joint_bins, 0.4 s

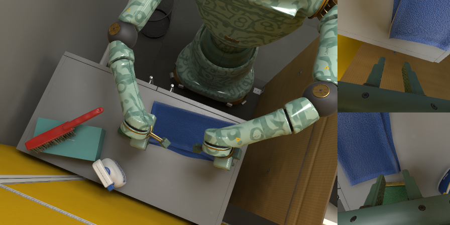R joints 83 21 -64 64 111 -118 -15, 621 -152 93, 0 10 -100, 100 6 1, 34. L joints 111 7 -121 67 132 -108 5, 582 142 101, -1 42 -91, -100 -7 -3, 34. Torso joints 266. Camera 722 -45 1134, -19 -7 -98, -37 93 1

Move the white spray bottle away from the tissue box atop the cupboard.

119 146 141 156 104 163 151 80 180 148 122 214 119 143 183 80 128
